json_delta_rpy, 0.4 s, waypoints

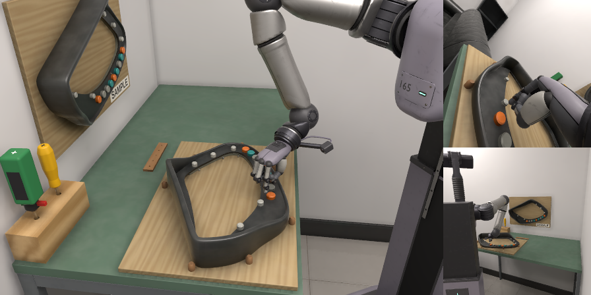R 375 -115 60, 31 20 -93, 87 35 36, 0, tips 18 38 68, 15 40 104, 5 37 62, -8 34 56. Base. Camera 710 541 583, -29 -82 -49, -94 34 -1

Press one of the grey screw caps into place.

{"arm": {"position": {"x": 11.9, "y": 4.8, "z": -5.1}, "rotation": {"roll": 4.3, "pitch": -6.3, "yaw": -0.3}, "thumb": {"thumb_x": -0.1, "thumb_y": -0.5, "thumb_z": -0.7}, "index": {"index_x": -0.3, "index_y": 0.0, "index_z": 0.0}, "middle": {"middle_x": 0.0, "middle_y": -0.7, "middle_z": 0.1}, "ring": {"ring_x": -0.2, "ring_y": -0.7, "ring_z": -0.3}}, "base": {"forward": 0.2, "left": 0.0, "turn_left": 0.0}}
